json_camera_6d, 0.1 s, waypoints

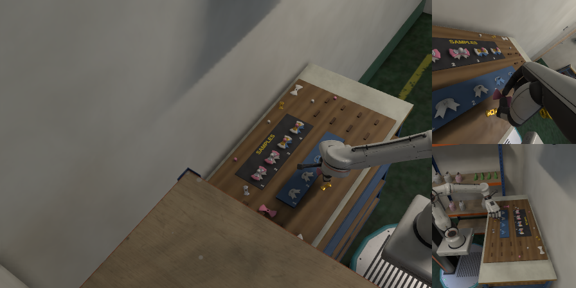R 402 100 1672, 14 60 79, 13 -80 59, 0, tips 24 51 155, 26 80 157, 9 64 89, -14 60 80, -31 59 72. Base. Camera 2332, -12 -60 -79
{"arm": {"position": [0.402, 0.100, 1.672], "rotation": [-0.983, -0.021, 0.184, 0.127, -0.800, 0.587], "gripper": 0.000, "thumb": [0.024, 0.051, 0.155], "index": [0.026, 0.080, 0.157], "middle": [0.009, 0.064, 0.089], "ring": [-0.014, 0.060, 0.080], "little": [-0.031, 0.059, 0.072]}, "base": [0.000, 0.000, 0.000]}

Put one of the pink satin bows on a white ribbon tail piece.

{"arm": {"position": [0.363, 0.119, 1.664], "rotation": [-0.978, 0.209, -0.001, -0.165, -0.772, 0.613], "gripper": 0.000, "thumb": [0.025, 0.056, 0.152], "index": [0.027, 0.076, 0.155], "middle": [0.009, 0.064, 0.089], "ring": [-0.014, 0.061, 0.079], "little": [-0.030, 0.059, 0.073]}, "base": [0.000, -0.001, 0.000]}
